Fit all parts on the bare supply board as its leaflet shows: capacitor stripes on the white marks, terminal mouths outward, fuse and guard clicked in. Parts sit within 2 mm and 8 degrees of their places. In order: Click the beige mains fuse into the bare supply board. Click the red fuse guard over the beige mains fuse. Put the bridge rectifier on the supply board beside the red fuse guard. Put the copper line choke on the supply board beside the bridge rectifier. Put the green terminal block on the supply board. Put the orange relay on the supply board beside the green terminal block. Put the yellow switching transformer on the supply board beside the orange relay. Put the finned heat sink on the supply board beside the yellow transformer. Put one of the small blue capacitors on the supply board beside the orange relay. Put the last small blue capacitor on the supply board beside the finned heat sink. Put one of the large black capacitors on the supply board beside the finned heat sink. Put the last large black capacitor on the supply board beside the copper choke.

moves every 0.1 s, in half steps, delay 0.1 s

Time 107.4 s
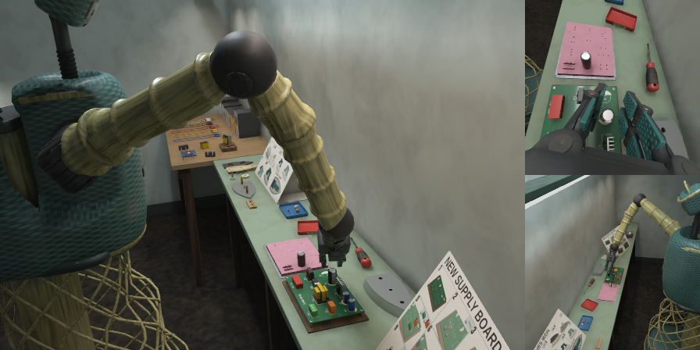C520 R536668541505577564600500492031e488524455

R478498540500550500500
R469500545498556501500
R467500546500558500500e484610407
R470500547500562500500e498614438
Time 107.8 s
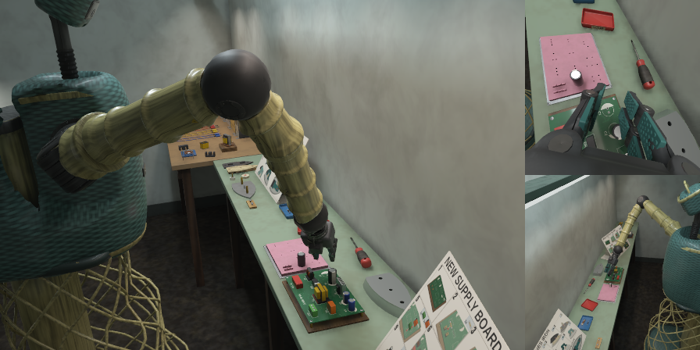C520 R530668550527578557590501457034e485540438

R472496550502566499500e515608477
R468496552501568497500e534594514
R467498553501568497500e551576552
R469504549501562497500
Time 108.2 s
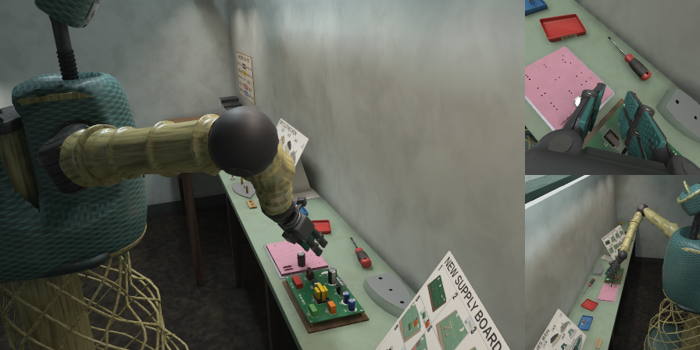C520 R524668560550578537559500419034e491558441

R473512543501554497500
R481520532502540499500
R489524522500524500500
R492518511499512498500
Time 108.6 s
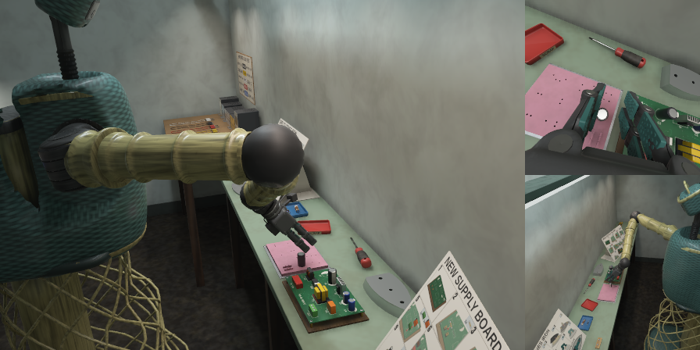C520 R519671568560578518527501404034e501567456

R496506505
hold
hold
R498514501
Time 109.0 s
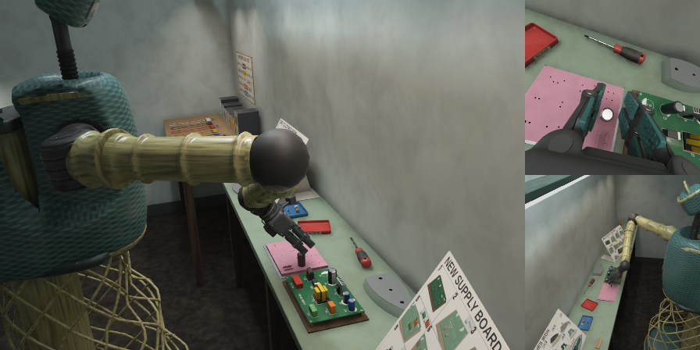C520 R518672569562577515524500403034e501569457

R499528503
R501536502
R500538500
R498528501
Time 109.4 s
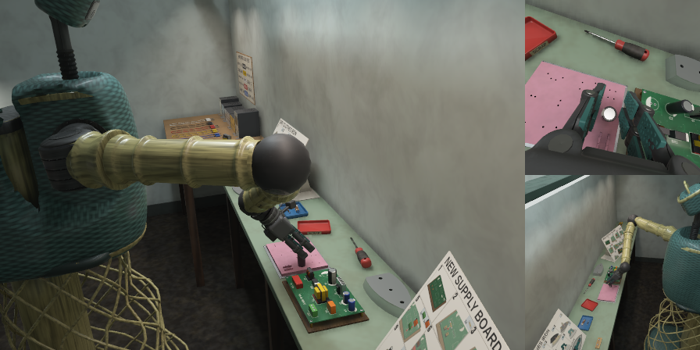C520 R518678569562577515524500403034e502574459

R498516501
R500506500
R500504500
hold
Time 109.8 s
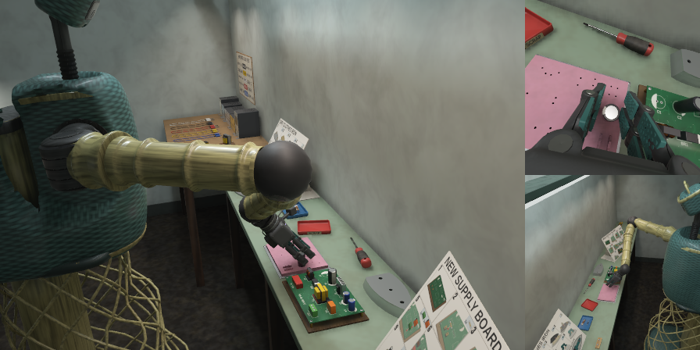C520 R518682569562577515524500403034e503575459

R498500501500500500478
hold
hold
R500500500
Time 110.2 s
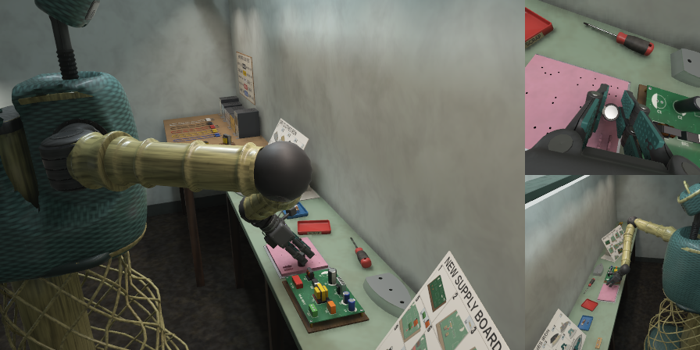C520 R518682569562577515524500403023e503575459

hold
hold
R500484500
R504468498
R517452480
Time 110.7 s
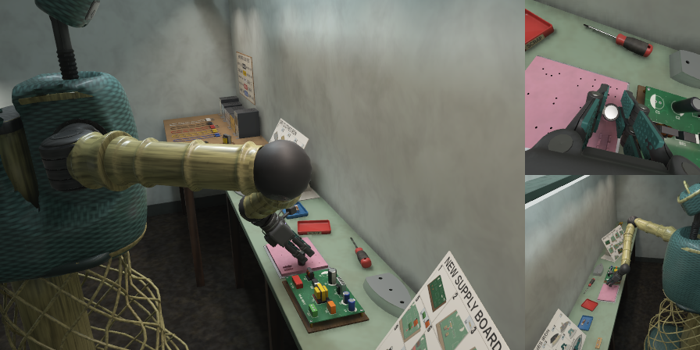C520 R519679569562577515524500403023e502573458

R534448460
R555458436
R568476422
R561502431
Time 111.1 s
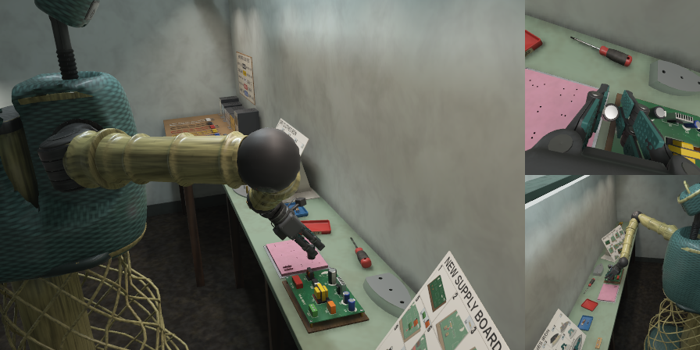C520 R529670556562577516524501403023e494564444

R545520448
R525530474
R507526492
R498516501
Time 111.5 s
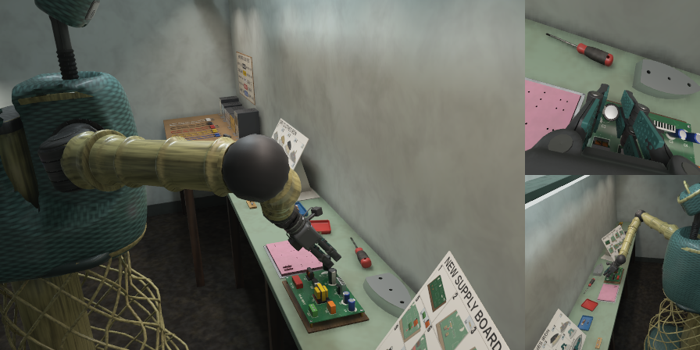C520 R536676549561577516524501403023e491567439

hold
hold
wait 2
R500502500
R498504501
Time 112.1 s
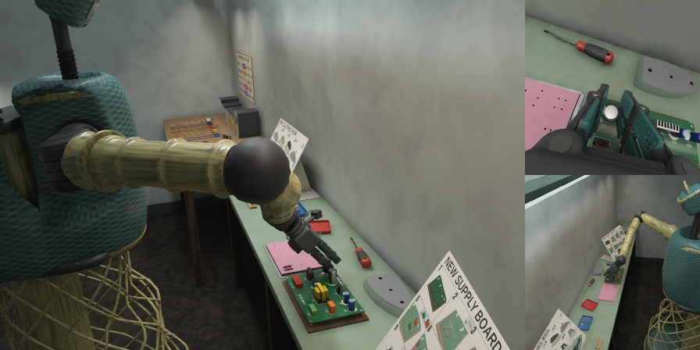C520 R535676549562577515524500403023e492567439

R498506501
R500506500
R500506500
R498506501
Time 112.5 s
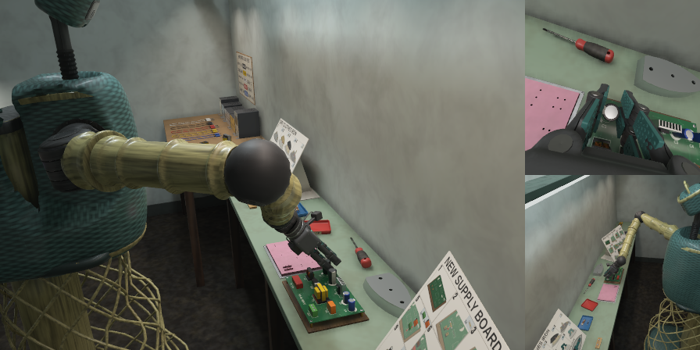C520 R535678549562577515524501403023e492568439

R499506503
R501508502
hold
hold
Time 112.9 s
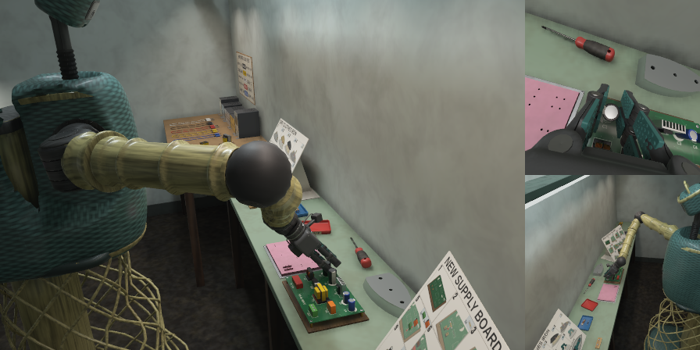C520 R535679549562577515524500403023e492569440

R500500500
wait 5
R498500501500500500510
R498500501500500500507
hold
hold
hold
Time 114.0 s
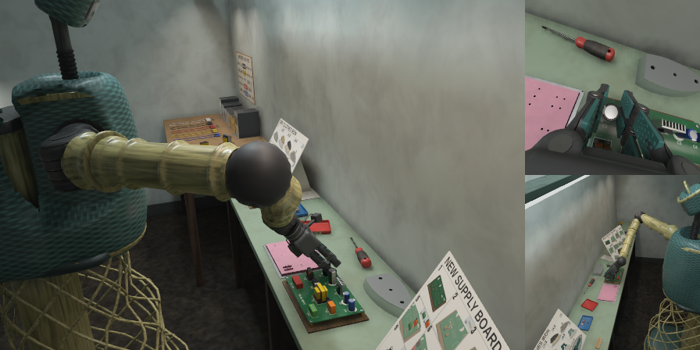C520 R535679549562577516524501403023e492569440

hold
hold
hold
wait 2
R500488500
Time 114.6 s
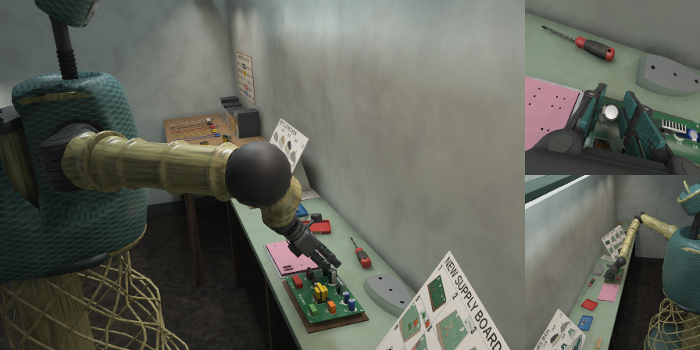C520 R535679549562577516524501403030e492569440

R500474500
R500454500
R493438495500500500540
R476430474500500500540
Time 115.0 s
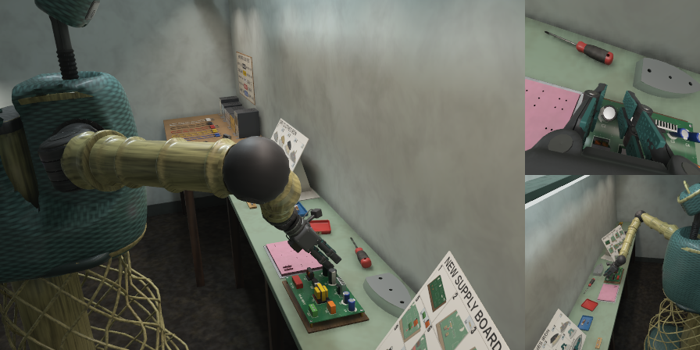C520 R535672549562577516524501403030e490563437

R455428451498500501540
R439428430498500501540
R434434424500500500540
R442452435
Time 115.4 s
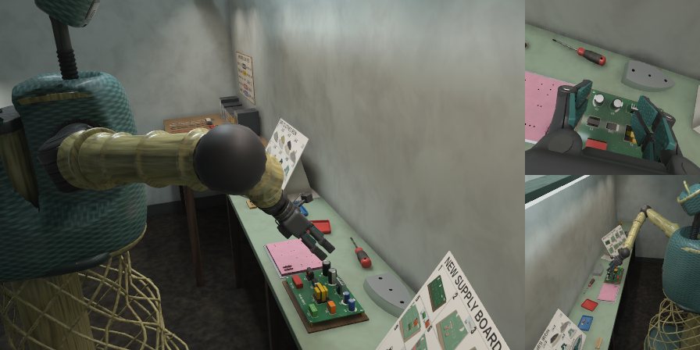C520 R525656537562577515524500403093e474556419

R456472453
R477488478
R493498495
R500502500498502501500
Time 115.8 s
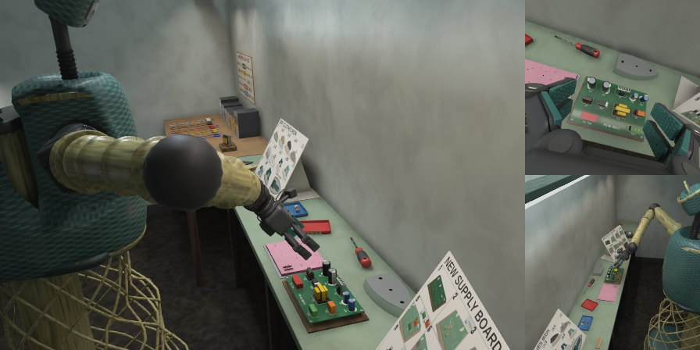C520 R517650529562577516524501403111e465556412

hold
hold
hold
hold
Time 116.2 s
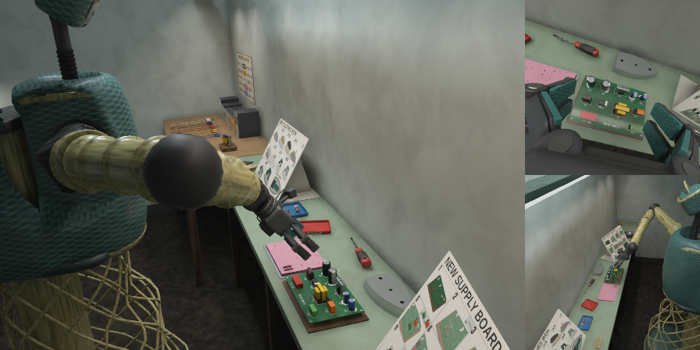C520 R517651528562577515523500403111e466556412

hold
hold
hold
hold
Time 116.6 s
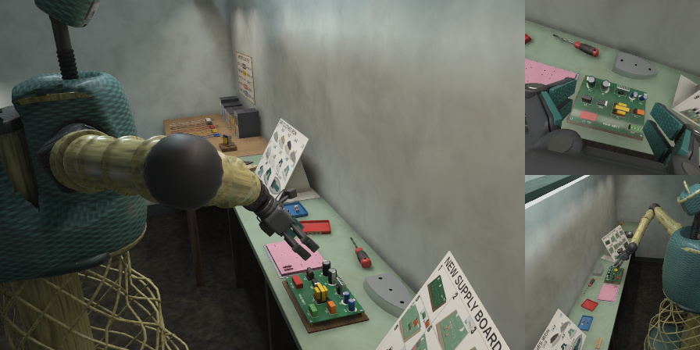C520 R517651529562577515523500403111e466556412

hold
hold
hold
hold
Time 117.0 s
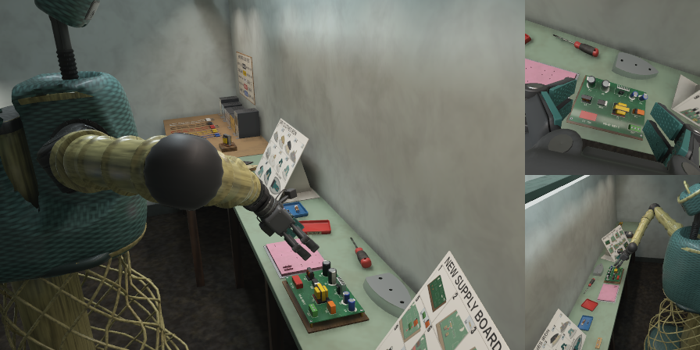C520 R517651529562577515523500403111e466556412

done
